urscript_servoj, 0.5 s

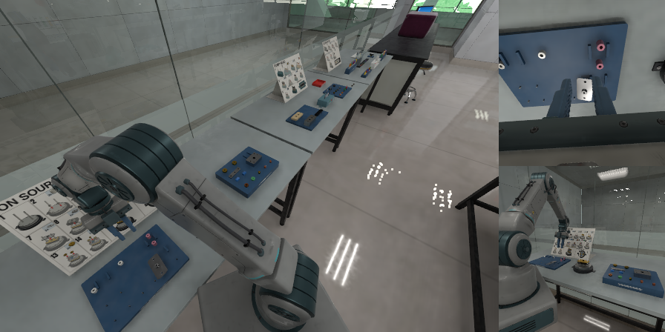R joints -48 39 0 86 5 71 15, 395 396 122, -24 -14 -96, 50 -87 0, 26. Torso joints 534. Base. Camera -1 120 698, 65 -26 -71, -37 -93 0
servoj([-0.8315, 0.6803, -0.0001, 1.5005, 0.0934, 1.2330, 0.2686])
rq_move(194)
set_torso([0.534])
set_base([0.000, 0.000, 0.0000])

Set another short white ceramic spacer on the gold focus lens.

servoj([-0.9064, 0.8916, 0.0363, 1.2650, 0.1251, 1.3335, 0.3630])
set_base([0.000, 0.000, -0.0003])
